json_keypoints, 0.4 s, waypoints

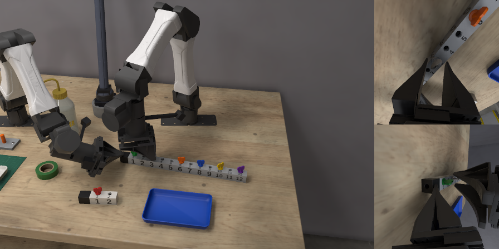R 282 87 32, -16 88 -45, -8 45 89, 0. L 299 185 42, 1 0 -100, 98 18 1, 32. Camera 1117 256 710, -82 3 -57, 3 100 1
{"right": {"points": [302.1, -18.0, 86.2, 283.2, 82.7, 23.0, 281.7, 91.6, 40.8]}, "left": {"points": [297.9, 185.2, 162.1, 324.9, 190.0, 42.3, 273.3, 180.8, 41.8]}}

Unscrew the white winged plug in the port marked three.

{"right": {"points": [302.2, -18.1, 86.5, 283.4, 82.6, 23.2, 281.9, 91.5, 41.0]}, "left": {"points": [298.5, 186.9, 161.8, 323.3, 176.6, 42.0, 275.7, 198.1, 41.7]}}
